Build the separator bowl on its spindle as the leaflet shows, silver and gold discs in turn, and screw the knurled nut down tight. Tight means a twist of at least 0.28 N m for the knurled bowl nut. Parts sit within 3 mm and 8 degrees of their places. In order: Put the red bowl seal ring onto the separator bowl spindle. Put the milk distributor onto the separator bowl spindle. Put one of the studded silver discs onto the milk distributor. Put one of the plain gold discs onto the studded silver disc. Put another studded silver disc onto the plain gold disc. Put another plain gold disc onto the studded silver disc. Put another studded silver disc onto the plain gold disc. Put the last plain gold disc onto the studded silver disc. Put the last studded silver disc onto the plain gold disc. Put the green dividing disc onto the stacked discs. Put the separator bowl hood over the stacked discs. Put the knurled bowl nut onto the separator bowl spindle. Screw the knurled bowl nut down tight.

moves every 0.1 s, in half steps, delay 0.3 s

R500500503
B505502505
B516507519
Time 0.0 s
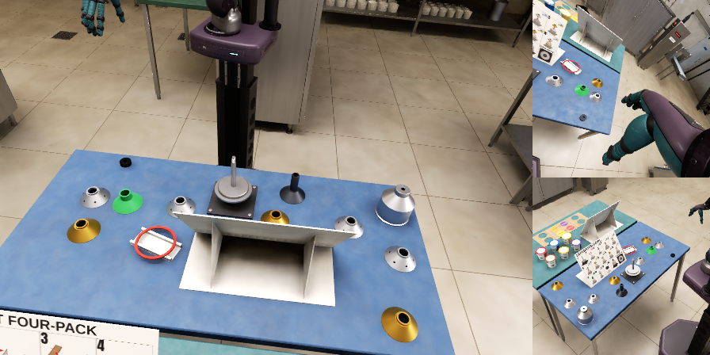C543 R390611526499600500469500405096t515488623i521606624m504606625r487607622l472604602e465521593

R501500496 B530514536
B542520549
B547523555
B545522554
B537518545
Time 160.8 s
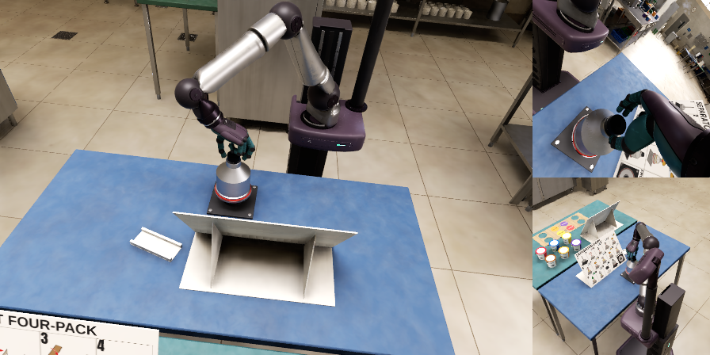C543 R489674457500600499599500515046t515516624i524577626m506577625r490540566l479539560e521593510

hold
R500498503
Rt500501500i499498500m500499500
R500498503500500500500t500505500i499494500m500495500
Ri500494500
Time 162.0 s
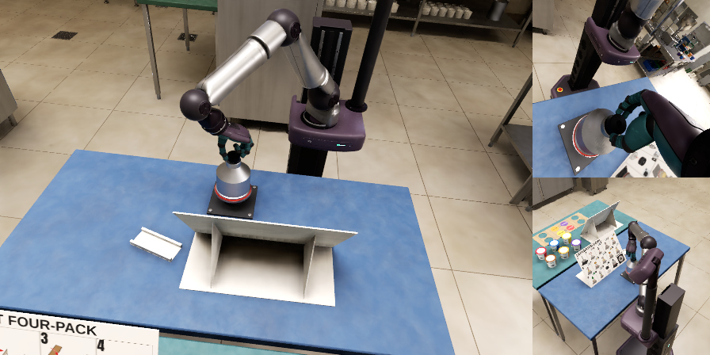C543 R489674457500600500587500550034t515521624i523570625m506570625r490541565l478539558e519596505

R503498502500522500500t502523494i499488497m500491497r500500497l500500498
R502498504500552500500r500500497l500500498
R502498504500586500500t503523494l500500498
R503498502500614500500r500501498l500501498
R503498502498628499500t504522495i499489498m499492498r500501498l500501498
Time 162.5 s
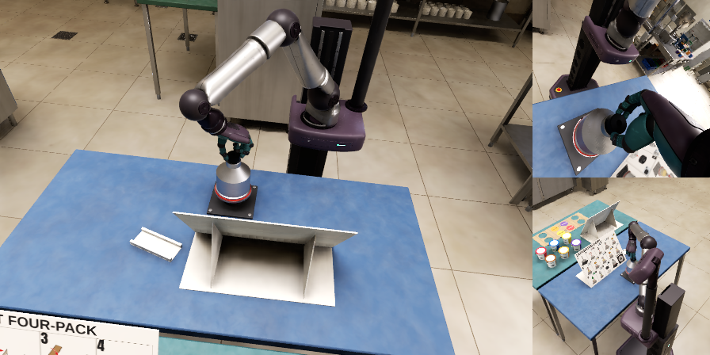C543 R489674457500600500589500546032t514522624i524570625m506569624r490540560l479540555e519596506

R503498502498632499500t504521495i499490498
R503498502498632499500t505520495i499491498m499493498r499501499l500501499
R503498502500632500500t505518496i499492498m500494498
R503498502499634502500t505516497i499493499m500495499r500501499
R503498502499634502500t504514497i499494499m500496499r500502499
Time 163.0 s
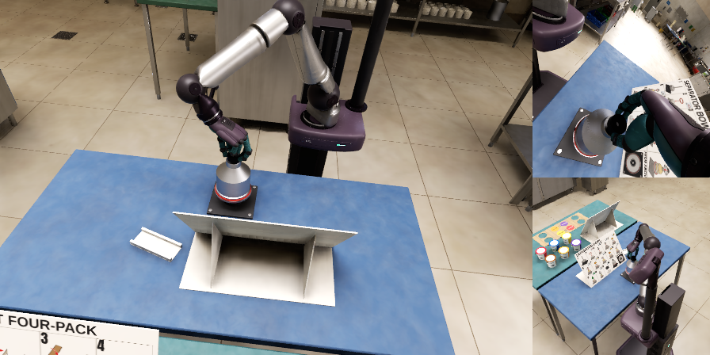C543 R489674457500600500595500469032t513522624i524569625m506569624r490541557l478541552e524590515

R505498504497632500500t504513497
R505498504497628500500t504512498i499495499m500497499
R505498504497620500500
R505498504499610502500t504513498i499494499m500496499
R505500504500592500500i499493498
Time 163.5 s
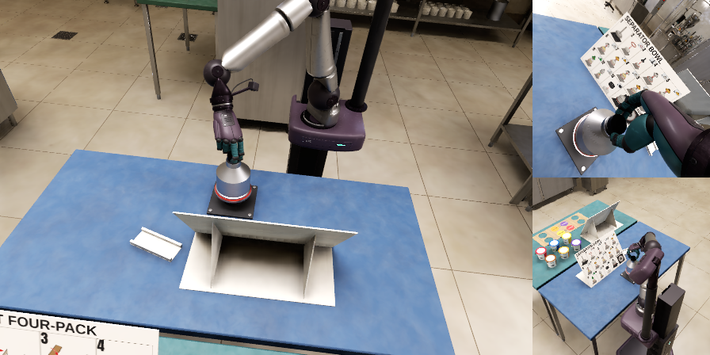C543 R488674457500600501526501404033t514521624i524569626m506569625r490543556l478542551e542580525

R504500501500574500500
R504500501500562500500t504511498m500494498e535496504
R504500501500558500500
R504500501502560501500t504512497i499491498
R504500501500560503500t504513497m500493498
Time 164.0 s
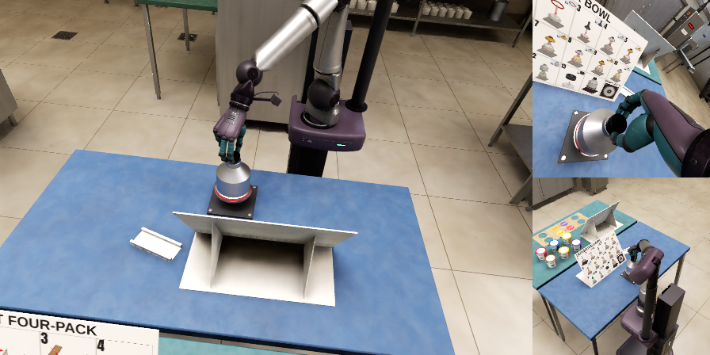C543 R488674458501600500451501413033t514523624i524571626m506571625r490543556l478542551e557577531

R503500500500558503500t504514497i499490498e517500488
R503500500499558502500t504516497i499489498m500492498
R503500500500562500500t504516496
R503498500500576500500e517506455
R503498500502590501500t504514497
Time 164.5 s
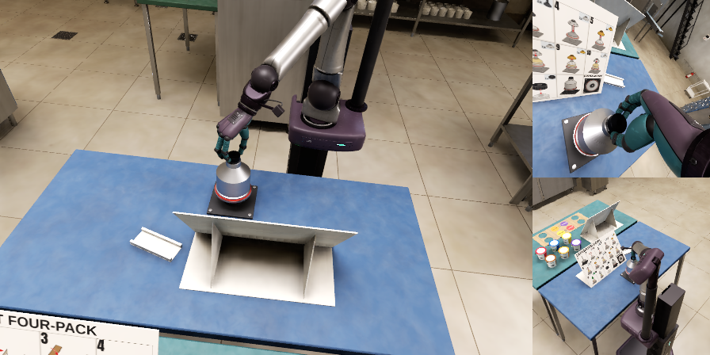C543 R489674458500600500419500441033t515523624i524571625m506570625r490543556l478542551e562577531

R501498498502606501500t503513497i499490498m500493498
R501498498502618501500t502512498
R501498498502628501500t502511498i499491498m500494498
R502498497502630501500m500495498
R502496497502632501500t502511498i499493499m500496499
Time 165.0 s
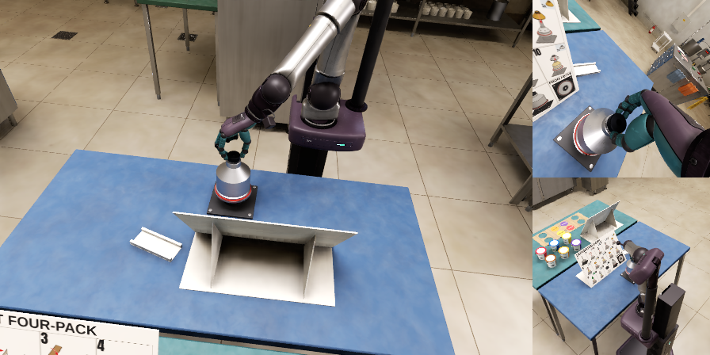C543 R489674458501600499400501496032t516523624i524571626m506570625r490543556l478542551e566578521

R502496497500632500500
R501498498500632500500t502510498i499493498
R501498498498630499500t502509498i499493498
R501498498500630497500t502508499i499494499m500496499
R500496500500630497500i499493499
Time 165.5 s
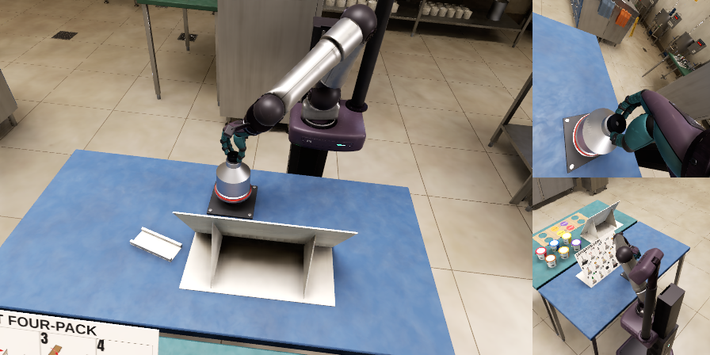C543 R489674458499600500441500580033t515522624i524571626m506570625r490543556l478542551e568588493

R500496500500604497500t502510498i499492498m499495498
R500496500501562498500
Rt502509498i499494498m500496498
Rm500497499
Rt502510498i499492499m500496499
